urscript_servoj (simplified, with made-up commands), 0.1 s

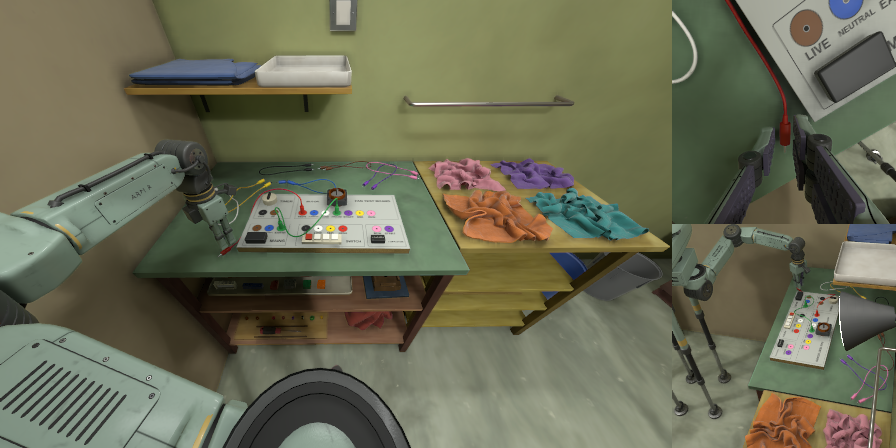R joints -71 108 93 93 -108 -86 -155, 718 219 51, 0 0 -100, -71 -71 0, 18. Torso joints 560. Base. Camera 237 -15 514, 72 -13 -69, -18 -98 0
servoj([-1.2435, 1.8887, 1.6228, 1.6203, -1.8818, -1.5073, -2.7129])
rq_move(217)
set_torso([0.560])
set_base([0.000, 0.000, 0.0000])

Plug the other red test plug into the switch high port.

servoj([-1.2435, 1.8800, 1.6290, 1.6248, -1.8726, -1.5002, -2.7151])
